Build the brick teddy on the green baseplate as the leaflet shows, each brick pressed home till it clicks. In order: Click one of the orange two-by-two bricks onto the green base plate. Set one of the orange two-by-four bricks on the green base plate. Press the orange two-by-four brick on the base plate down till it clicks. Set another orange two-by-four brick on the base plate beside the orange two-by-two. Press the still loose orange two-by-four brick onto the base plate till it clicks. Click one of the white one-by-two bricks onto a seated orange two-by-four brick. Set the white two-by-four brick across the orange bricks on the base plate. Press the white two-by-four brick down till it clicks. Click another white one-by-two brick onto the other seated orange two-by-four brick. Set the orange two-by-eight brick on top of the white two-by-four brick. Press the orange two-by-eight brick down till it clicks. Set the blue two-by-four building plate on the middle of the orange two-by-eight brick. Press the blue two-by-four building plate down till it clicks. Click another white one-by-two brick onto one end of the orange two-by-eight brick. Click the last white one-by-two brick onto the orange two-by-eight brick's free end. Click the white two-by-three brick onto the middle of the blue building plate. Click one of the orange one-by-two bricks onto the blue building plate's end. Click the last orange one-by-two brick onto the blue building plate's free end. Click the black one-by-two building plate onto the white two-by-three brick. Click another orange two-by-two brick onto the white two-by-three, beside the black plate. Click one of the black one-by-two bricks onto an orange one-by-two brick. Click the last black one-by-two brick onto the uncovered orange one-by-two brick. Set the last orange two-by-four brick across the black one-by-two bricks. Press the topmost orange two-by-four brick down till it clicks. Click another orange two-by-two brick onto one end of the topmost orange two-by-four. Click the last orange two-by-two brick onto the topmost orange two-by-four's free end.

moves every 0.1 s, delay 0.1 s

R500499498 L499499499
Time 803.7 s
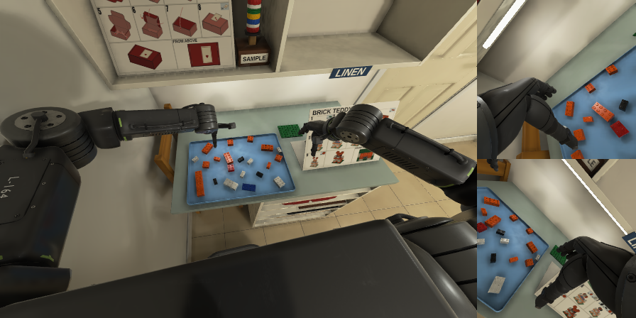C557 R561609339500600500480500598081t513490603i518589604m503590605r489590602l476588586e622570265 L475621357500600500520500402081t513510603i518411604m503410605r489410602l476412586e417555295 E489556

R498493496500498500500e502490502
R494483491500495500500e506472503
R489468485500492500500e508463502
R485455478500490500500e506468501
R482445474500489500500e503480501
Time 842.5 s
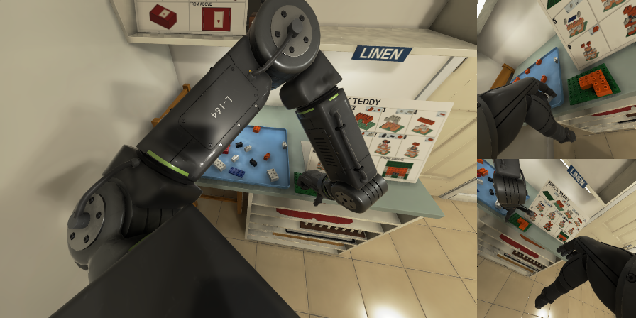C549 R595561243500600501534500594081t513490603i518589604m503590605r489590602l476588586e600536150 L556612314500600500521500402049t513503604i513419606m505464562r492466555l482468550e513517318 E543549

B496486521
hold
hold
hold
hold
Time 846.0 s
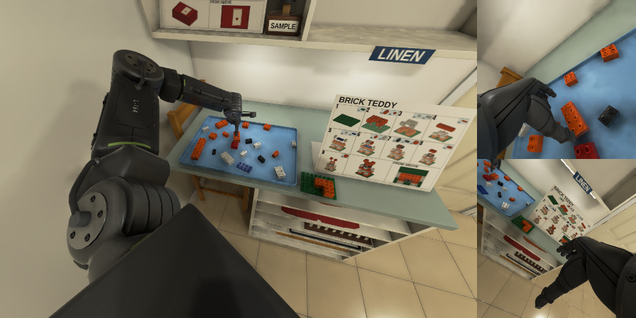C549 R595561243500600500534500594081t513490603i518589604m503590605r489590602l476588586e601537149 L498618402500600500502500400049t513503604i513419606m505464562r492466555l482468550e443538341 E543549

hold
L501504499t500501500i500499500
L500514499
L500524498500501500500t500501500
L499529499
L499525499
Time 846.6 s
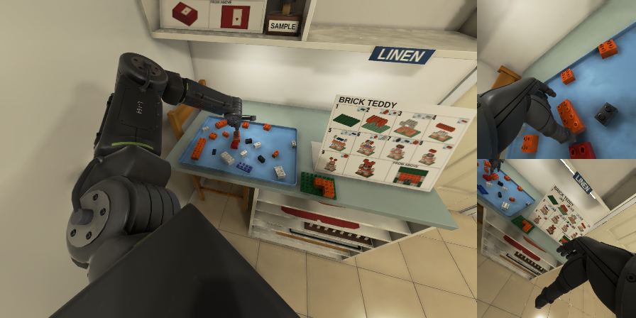C549 R595561243500600500534500594081t513490603i518589604m503590605r489590602l476588586e601537149 L498623402500600500502500400051t513504604i513418606m505464562r492466555l482468550e444540341 E543549

L499515499
hold
L500500499
hold
hold
Lt500494500i500504500
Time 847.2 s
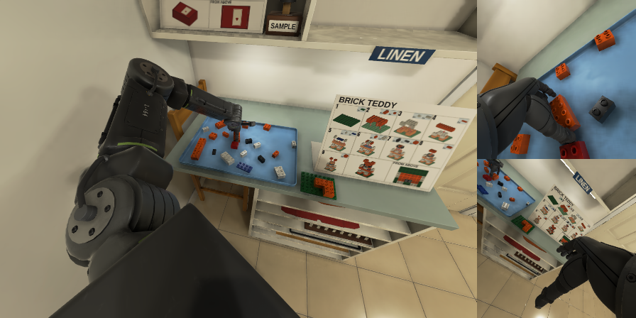C549 R595561243500600500534500594081t513490603i518589604m503590605r489590602l476588586e601537149 L498629402500600500501500400051t513504604i513418606m505464562r492466555l482468550e446543342 E543549

L499500499
L499501499t500495500i500503500
Lt500495500i500503500
Lt500495500i500503500
L500499499t500499500i500503500
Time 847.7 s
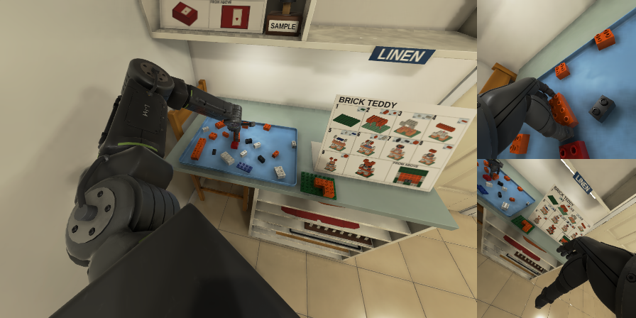C549 R595561243500600500534500594081t513490603i518589604m503590605r489590602l476588586e601537149 L498629402500600500501500400041t513497604i513423606m505464562r492466555l482468550e446543342 E543549

L500493499t500493500i500506500l500499499
L500480499t500484500i500515501m500500498r500500498l500500498
L505468494t501476498i501523499m500500497
L515460484500502500500r500500497l501500498
L527464472500503500500t501477497m500500497l501499498
L538474462500505500500r500500498
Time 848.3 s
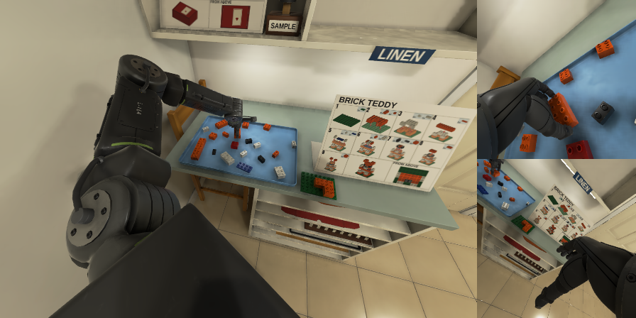C549 R595561243500600500534500594081t513490603i518589604m503590605r489590602l476588586e601537149 L499621401500600500501500400039t513495605i512424606m505464560r492466553l482467548e443540341 E543549

L544486456500505500500m500500497r500500498l500500498
L547494453500506500500
L547498452499506500500m500500497r500500498l500500498
L547499451499507500500
L548499451499507500500m500500498r500500498l500499498
